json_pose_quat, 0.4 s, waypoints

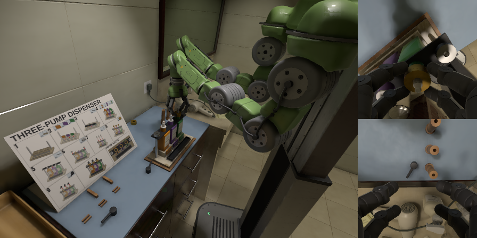R 482 -382 229, 0 0 -100, 97 -25 0, 49, tips 19 -32 146, 18 33 146, -18 32 146, -18 -32 146. L 433 -126 197, -9 6 -99, -81 -59 4, 23, tips 19 19 145, 18 -20 146, -18 -18 145, -18 18 146. Base. Camera 281 658 650, 15 -84 -52, -97 -23 8
{"right": {"position": [0.482, -0.382, 0.229], "rotation": [0.001, -0.791, -0.612, -0.001], "gripper": 0.049, "thumb": [0.019, -0.032, 0.146], "index": [0.018, 0.033, 0.146], "middle": [-0.018, 0.032, 0.146], "ring": [-0.018, -0.032, 0.146]}, "left": {"position": [0.433, -0.126, 0.197], "rotation": [0.004, -0.890, 0.454, 0.053], "gripper": 0.023, "thumb": [0.019, 0.019, 0.145], "index": [0.018, -0.020, 0.146], "middle": [-0.018, -0.018, 0.145], "ring": [-0.018, 0.018, 0.146]}, "base": [0.000, 0.000, 0.000]}

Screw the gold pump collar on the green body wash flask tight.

{"right": {"position": [0.481, -0.382, 0.230], "rotation": [0.000, -0.791, -0.612, -0.001], "index": [0.018, 0.032, 0.146]}, "left": {"position": [0.432, -0.125, 0.196], "rotation": [-0.003, -0.890, 0.455, -0.002], "gripper": 0.034, "thumb": [0.018, 0.025, 0.146], "index": [0.018, -0.025, 0.147], "middle": [-0.018, -0.025, 0.147], "ring": [-0.018, 0.027, 0.147]}}
